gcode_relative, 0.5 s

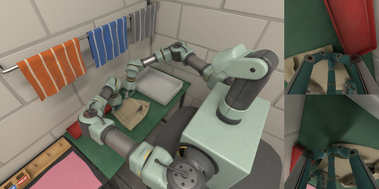R 605 -129 856, 15 20 -97, -99 0 -15, 0, tips 0 -7 142, 8 2 143, -8 4 142. L 590 2 856, 14 1 -99, 99 10 14, 1, tips 0 8 143, 8 -4 143, -7 -5 143. Base. Camera 49 362 1625, 45 -53 -72, -78 -62 -3

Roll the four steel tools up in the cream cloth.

T1 G91 G1 X3.4 Y0.1 Z1.1 A-0.9 B-0.3 C0.3 S27.0
T2 G91 G1 X4.1 Y0.6 Z1.0 A0.2 B-0.6 C-0.1 S26.6
